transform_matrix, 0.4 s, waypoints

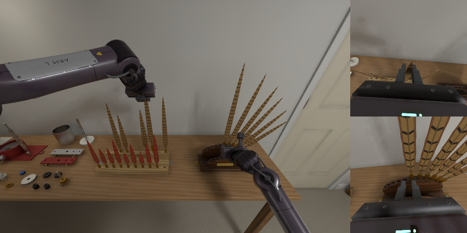R 651 -273 146, 86 0 -51, -1 -100 0, 15. L 718 138 398, 71 0 -71, 0 -100 0, 15. Base. Head 0 31. Camera 146 -1 651, 85 0 -53, 0 -100 0
right matrix: 0.507 -0.006 0.862 0.651 -0.007 -1.000 -0.003 -0.273 0.862 -0.004 -0.507 0.146; gripper: 0.015
left matrix: 0.707 -0.001 0.707 0.718 -0.001 -1.000 0.000 0.138 0.707 -0.001 -0.707 0.398; gripper: 0.015
base: 0.000 0.000 0.000
head: -0.001 0.549

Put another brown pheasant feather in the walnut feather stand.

right matrix: 0.507 -0.007 0.862 0.627 -0.007 -1.000 -0.004 -0.189 0.862 -0.004 -0.507 0.140; gripper: 0.026
left matrix: 0.706 0.000 0.708 0.672 0.000 -1.000 0.000 0.119 0.708 0.000 -0.706 0.418; gripper: 0.012
